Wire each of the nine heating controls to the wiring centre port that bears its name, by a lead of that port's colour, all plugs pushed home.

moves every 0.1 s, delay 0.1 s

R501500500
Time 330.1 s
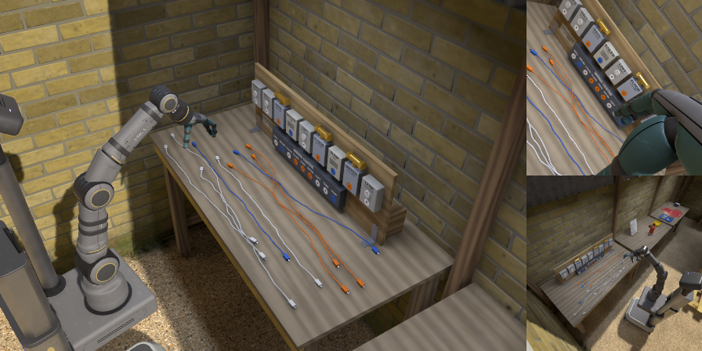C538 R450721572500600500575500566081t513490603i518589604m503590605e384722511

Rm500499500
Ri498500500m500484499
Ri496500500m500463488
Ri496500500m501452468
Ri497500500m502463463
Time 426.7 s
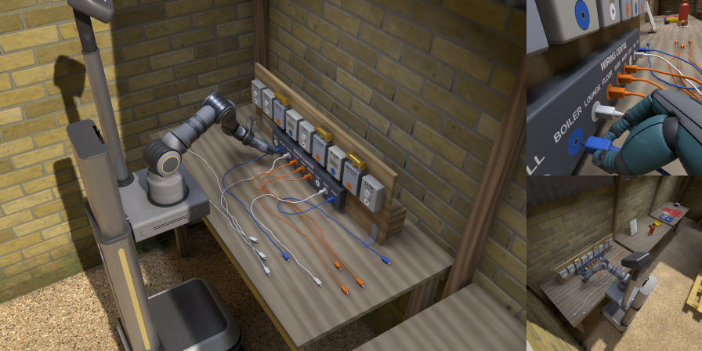C538 R511814682567565536547500412004t513526604i514548605m505537553e459731632

R504500501
R504500501
R504499502
R505499502
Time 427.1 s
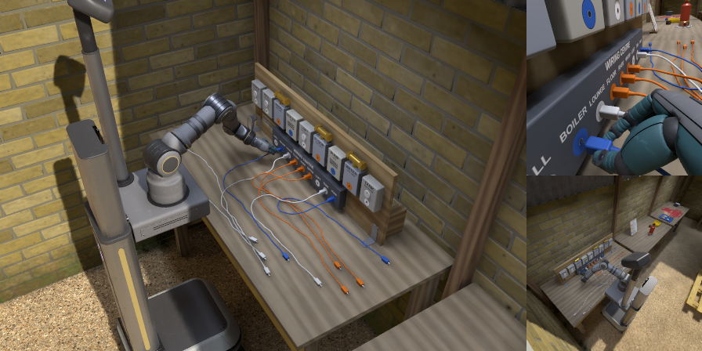C538 R512814682567565536547500412004t513526604i514548605m505537553e459731632

Rt503512497i501490497m500501499
hold
R503500501
hold
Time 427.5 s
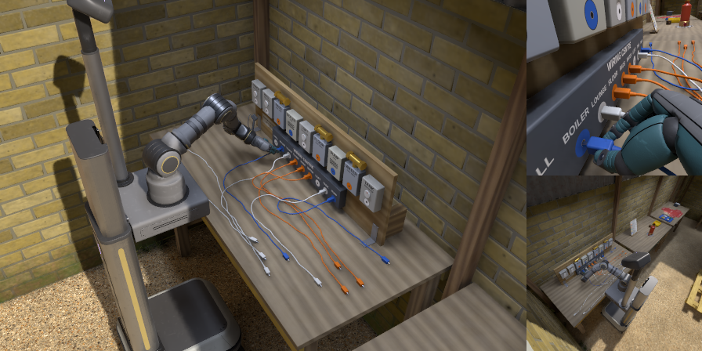C538 R512814683567565536547500412003t512527604i513549606m505538552e459732632

hold
R504500502t504517494i503481492m500500501
R505500504t506526488i506473486
R508501506t505527487i504471484
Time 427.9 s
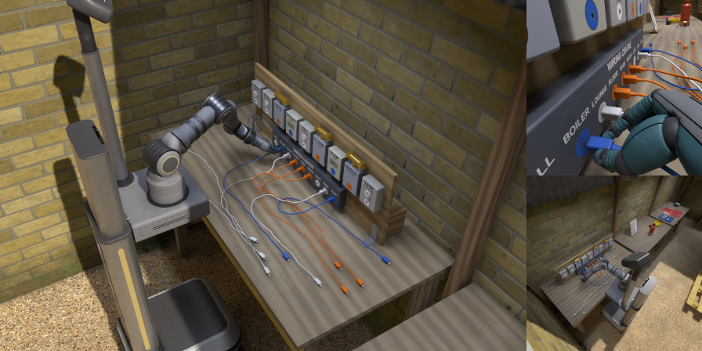C538 R512814682567565536547500412002t512529604i518549606m505538553e459732632

R509501509t506526488i501470483
R511501509i504471484
R512501508t505526488i506470484
R512501507
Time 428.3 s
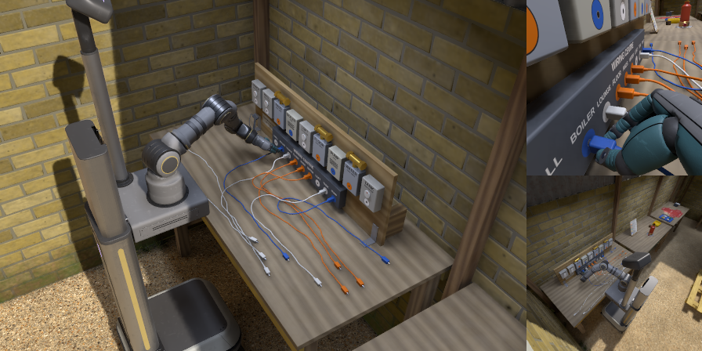C538 R514814684567565535547500412002t511529604i513549606m505538553e459734633

hold
hold
R505501503t504520492i504476489
R502500501t501507498i501491497
R501500501t500499500i500501500
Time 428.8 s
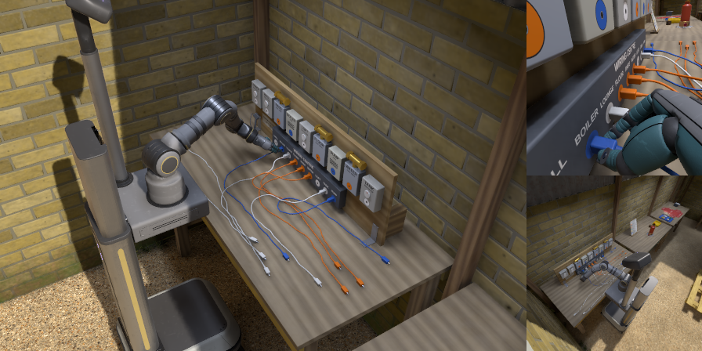C538 R514814684567565536547500412002t510530603i513550606m505538553e459733633

R500500500t500499500
R499500499t500498500i500501500
R497499497t500498500i500501500
R491492494t501494500i500505499m500500501
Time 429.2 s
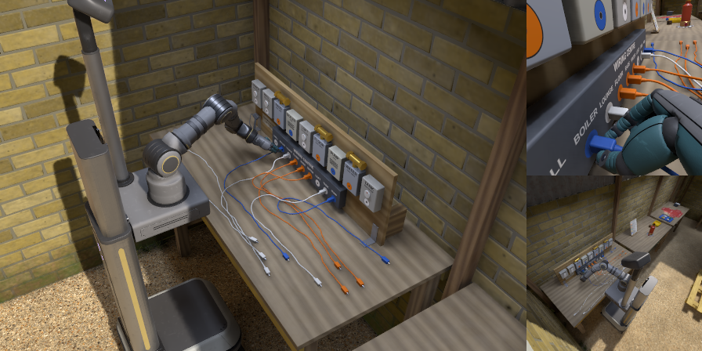C538 R514813684567565536547500412005t510527604i513553606m505538553e459732633

R483485491t501489501i500511499m500500502
R475478488500499500500t502484501i500515499m500498504
R467477488500497500500t502485501i500514500m500497505
R458482492500492500500m500499506e490473490
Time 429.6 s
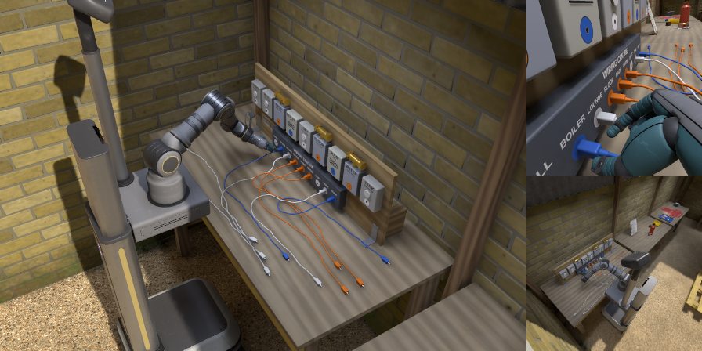C538 R506808681567565537548500412022t511516605i513564605m505537556e457723630

R450489498501488500500m500501505
R446496503501484499500
R443500506501482499500
R442502507501481500500m500500501
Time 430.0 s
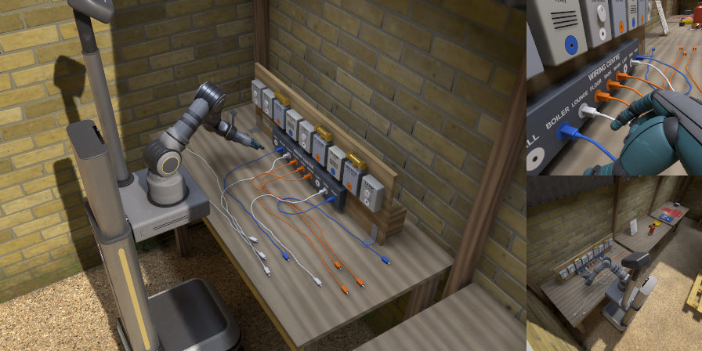C538 R487804681560563548562500422033t513508605i513570606m505537562e451716629

R442502508501481500500
R442502508501481500500
R442502508502481500500
R442502508502481500500e486501512
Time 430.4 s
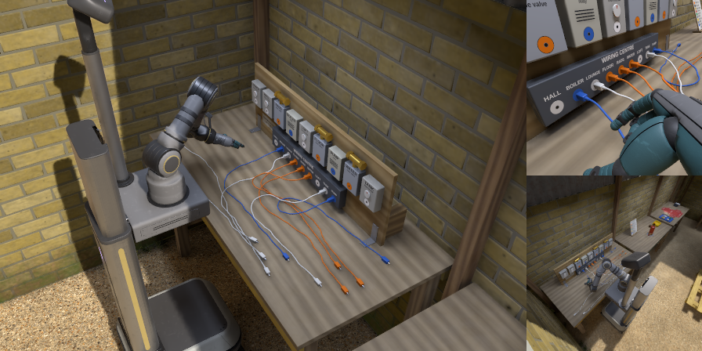C538 R465805684547562563580501440033t513508605i513570606m505537562e445714632

R443502508501481499500e486503513
R443502508501481500500e485505514
R443502508501481500500
R443502508502481500500
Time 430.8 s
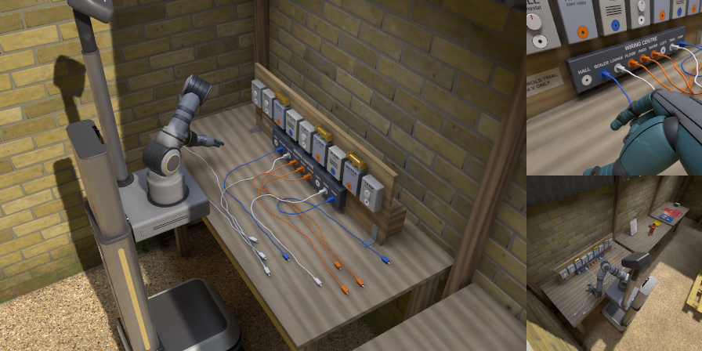C538 R442806687530561573592501461033t513508605i513570606m505537562e439715637

R443502509502481499500
R443502509501481499500
R443503509501481500500
R446507508501481500500
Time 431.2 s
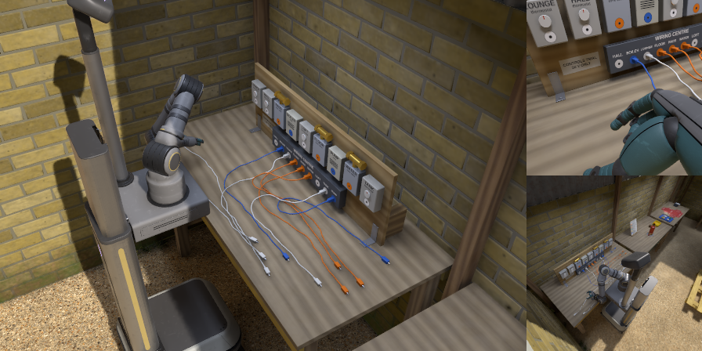C538 R420807690512560579599501485033t513508605i513570606m505537562e431718642

R449513508502481500500
R454520507502481500500
R460525506501482500500
R470525504501485500500
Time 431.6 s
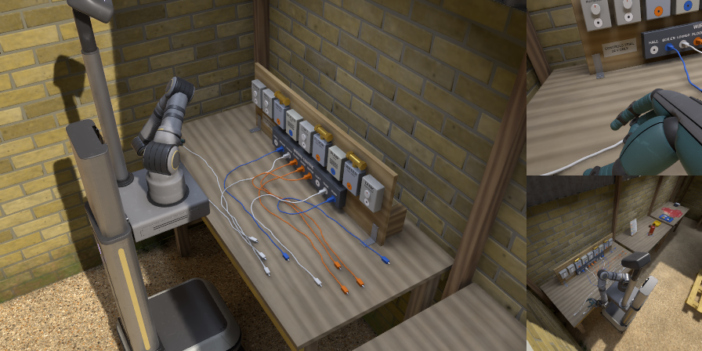C538 R400812693493558581600500509033t513508605i513570606m505537562e422725648

R478521503501489500500
R488513502
R496505501500497500500
hold
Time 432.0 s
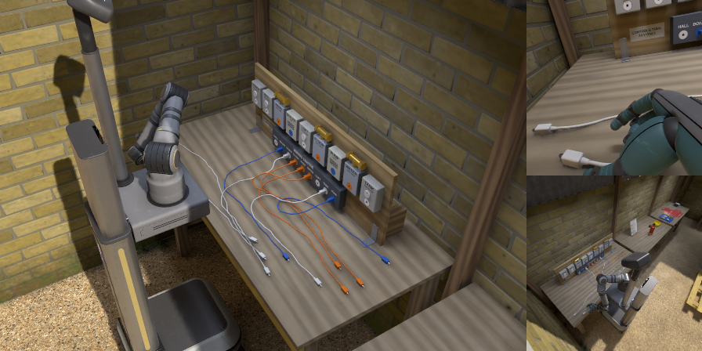C538 R392819695483557580598500521033t513508605i513570606m505537562e418731651

R501499499
hold
R501500501t500501500i500498500
R500501507t500504500i500496500
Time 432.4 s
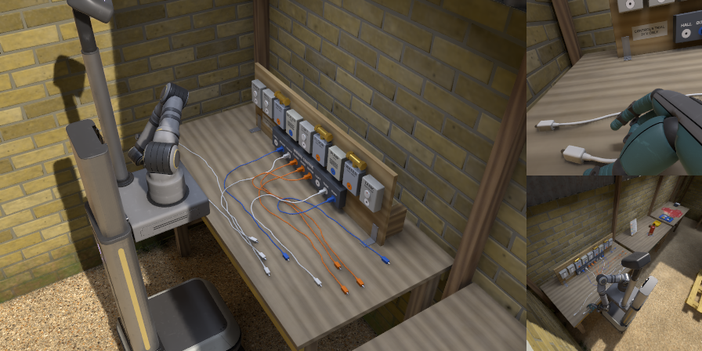C538 R391819695482557580598500522033t513508605i513570606m505537562e419730650

R499503514i500496500
R497505520t500504500i500495500
R497508522t500503500i500495500
R497510518t500504500i500495500
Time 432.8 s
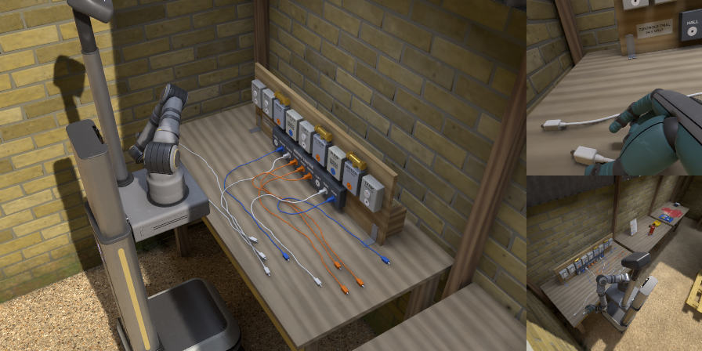C538 R390821701482557580598500522026t513512605i513565606m505537562e418733651

R498512513t500504500i500495500
R500511507t500504500i500494500
R501508503t500505500i500494500
R501504500t500505500i500494500
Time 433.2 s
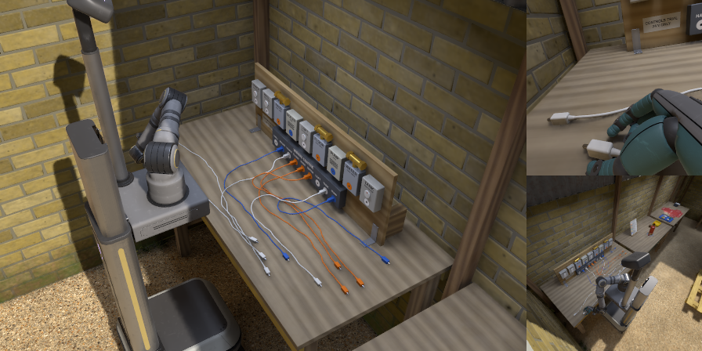C538 R390825705482557580598500522020t513516605i513559606m505537562e416736652

Rt500505500i500494500
Rt500506500i500494500
Rt499506500i500494500
Rt500506500i501494500
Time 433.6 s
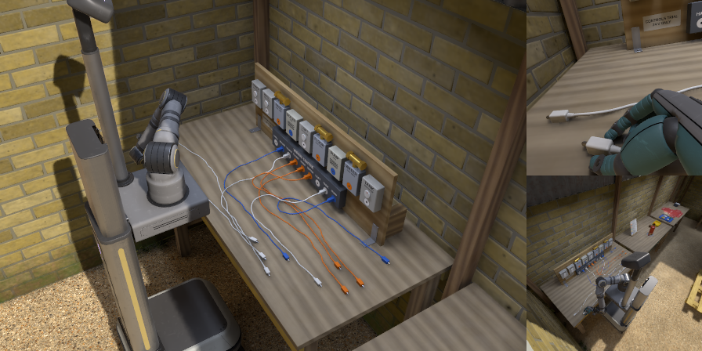C538 R390826705482557580598500522009t513523605i513551606m505537562e416737653

Rt500506500i501493500
R501497500t500507499i501493499
R501493500t500505498i500495498
R501486500t500509497i501491496m500500498
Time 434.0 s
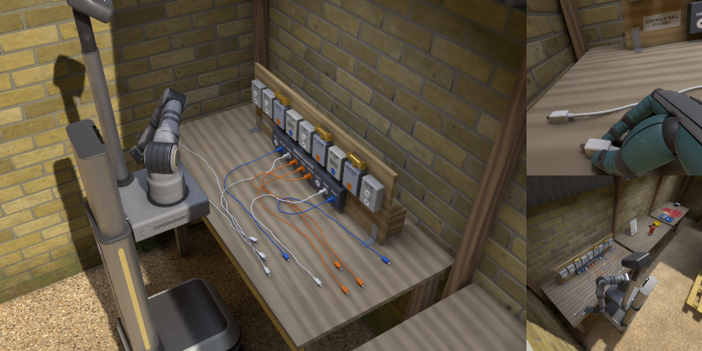C538 R390825705482557580598500522004t513525605i513548606m505537562e416736652

R501481500t501512496i502488495m500500497
R501477499
R500476499i502489496m500500497
R501483499m500500497
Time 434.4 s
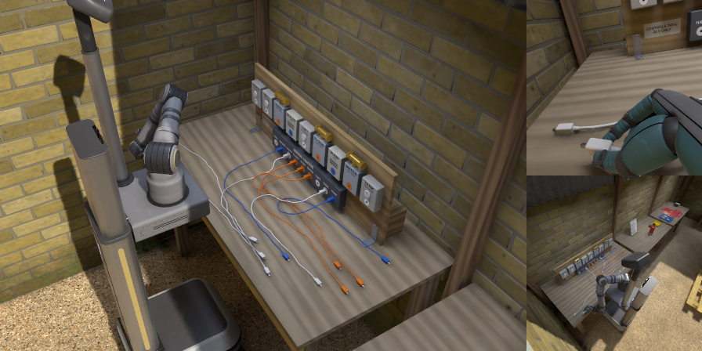C538 R390818705482558580598500522004t512526605i513548606m505537559e418730650

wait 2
Rm500500497
hold
R502499500
R512497504500503500500t502511497m500500498e508500499
